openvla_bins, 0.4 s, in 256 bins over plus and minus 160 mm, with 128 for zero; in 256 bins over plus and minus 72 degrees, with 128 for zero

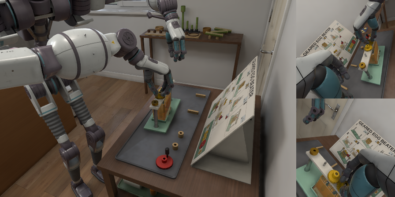R 46 -30 867, 11 84 53, 99 -8 -8, 8, tips 22 43 152, 34 70 154, 9 73 154. L 133 -212 1035, 6 84 54, -40 -48 78, 35, tips 21 -30 153, 34 -86 155, 9 -86 155. Base. Camera 605, -6 -84 -54

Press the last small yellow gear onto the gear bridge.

129 137 135 128 128 128 0 129 129 129 128 128 128 128 128 128 128 128 128 128 128 128 76 128 128 128 128 128 128 128 128 128 128 128 128
